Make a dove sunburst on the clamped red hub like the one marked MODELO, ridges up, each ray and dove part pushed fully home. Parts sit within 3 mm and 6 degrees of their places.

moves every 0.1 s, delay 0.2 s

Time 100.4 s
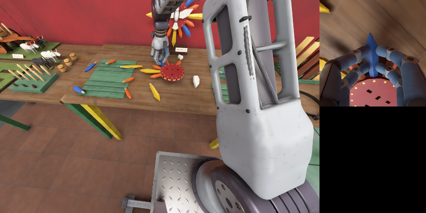C555 R501599409498600501581500559012t519486645i518514645m482513645r482486646e527499325

Rt500489501i500511501m500512501r500489501
Rt500487502i500515501m500515501r500486501
R501499500t500487502i500517502m500517502r500484502
R501495500t500495501i500508501m500508501r500492501
R502490500i500502500m500502500r500498500
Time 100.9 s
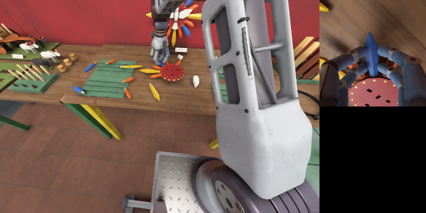C555 R501599409499600500581501559032t519475646i518523646m482523646r482477646e526499325

R510482500500501500500t500501500i500499500
R521477499500504501500
R539480498501511503500
R554489496501520505500
R562495496500528507500
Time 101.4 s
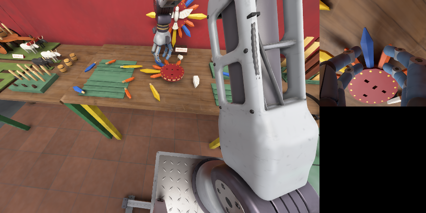C555 R510590408497600501585502552038t519473647i518527646m482527646r482473647e532494321

R563498496499533508500
R563499496499536509500
R563499496498537509500
R563499496496536510500
R563500496495535510500
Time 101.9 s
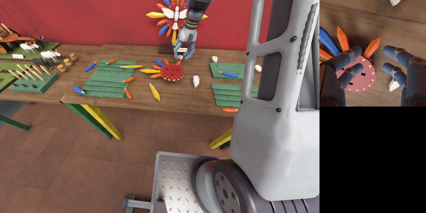C555 R540588406485599505599515501038t519473647i518527646m482527646r482473647e551487316

R563499495495535510500
R563500495494535511500
R563500496492535511500
R563500496491535512500
R562499496491534512500
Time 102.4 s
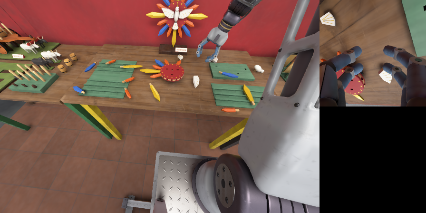C555 R573588404471595510574529439038t519473647i518527646m482527646r482473647e570489315

R563500496490533512500
R562500496488533512500
R563500496487533513500
R562500496487532514500
R563500496487531513500
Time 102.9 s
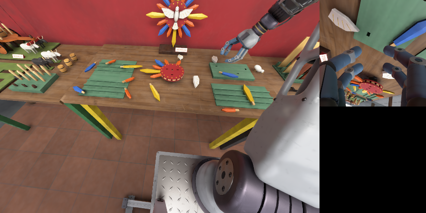C555 R610587402456588515509521403038t519473647i518527646m482527646r482473647e591499316

R562500496488526511500
R559502496490519509500
R547506498494511506500
R532509499497505502500
R516507500
